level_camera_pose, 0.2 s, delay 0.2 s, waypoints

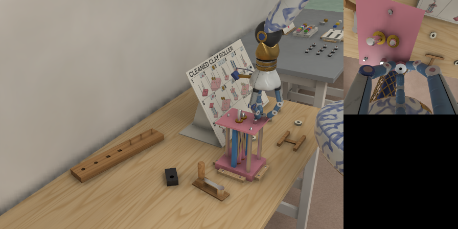R 254 584 1044, 0 100 -1, 79 0 61, 25, tips 0 -20 146, 18 11 146, -19 10 146. Base. Camera 785, -2 48 87, 100 5 0
R564646511500600499579500561025t500500500i500500500m500500500 B500500500

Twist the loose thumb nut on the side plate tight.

R564645511500600499503501600029t500498500i502501500
